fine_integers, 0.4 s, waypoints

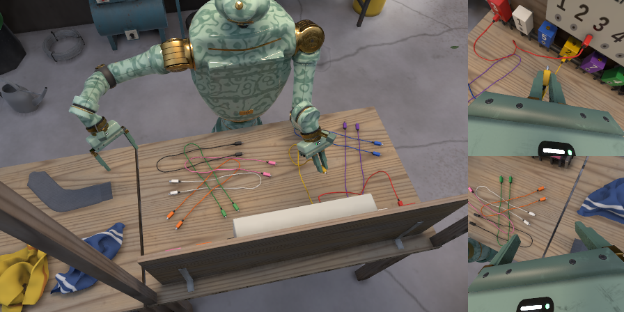R 340 -491 264, 42 30 -86, 58 -82 0, 110. L 501 199 232, 58 25 -77, 35 -94 -4, 13. Base. Camera 1003 -201 1320, -49 8 -87, 19 98 -1
34046,-49075,26362,-27448,-8736,-7603,11000,50111,19941,23225,-27731,-4798,-9844,1270,0,0,0

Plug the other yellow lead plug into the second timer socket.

34064,-49054,26347,-27446,-8739,-7596,11000,57976,19829,22576,-29925,-704,-9558,0,9,-3,-2
